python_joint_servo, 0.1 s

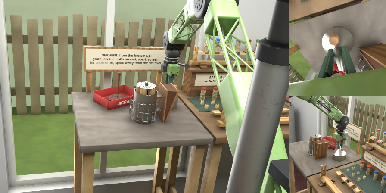R joints 3 47 79 0 53 -94, 994 -54 89, 0 0 -100, -100 -2 0, 24. Torso joints 575. Base. Camera -446 497 681, 88 -27 -39, -25 -96 9
arm.servo_j([0.057, 0.827, 1.384, -0.002, 0.930, -1.647])
arm.gripper.move(0.024)
torso.move(0.575)
base.move(0.000, 0.000, 0.000)

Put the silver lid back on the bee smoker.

arm.servo_j([0.057, 0.807, 1.367, -0.002, 0.968, -1.647])
arm.gripper.move(0.000)
